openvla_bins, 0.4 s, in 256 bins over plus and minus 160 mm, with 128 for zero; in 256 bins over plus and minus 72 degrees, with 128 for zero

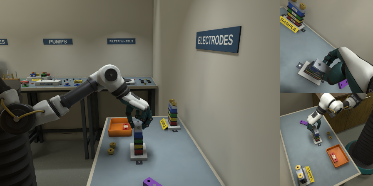R -5 123 746, 0 97 26, 100 -2 8, 23, tips 15 26 124, 24 65 125, 6 64 125, -10 43 56, -22 42 51. Base. Camera 432, 0 -97 -26

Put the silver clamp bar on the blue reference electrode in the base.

128 129 129 128 128 128 23 128 126 129 129 130 128 128 128 128 128 128 128 128 128 128 128 128 128
